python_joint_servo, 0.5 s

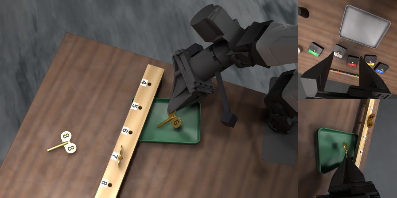R joints -25 -28 163 9 51 48, 294 -261 839, 67 38 -63, 54 33 77, 1. L joints 0 28 72 83 87 -4, 399 296 910, -6 -4 -100, 6 100 -5, 75. Camera 268 144 1795, 8 -40 -91, -98 -19 0
right.servo_j([-0.428, -0.483, 2.841, 0.165, 0.893, 0.834])
right.gripper.move(0.001)
left.servo_j([-0.002, 0.497, 1.259, 1.449, 1.527, -0.070])
left.gripper.move(0.075)

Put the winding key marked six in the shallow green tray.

right.servo_j([-0.422, -0.472, 2.844, 0.140, 0.894, 0.842])
right.gripper.move(0.016)
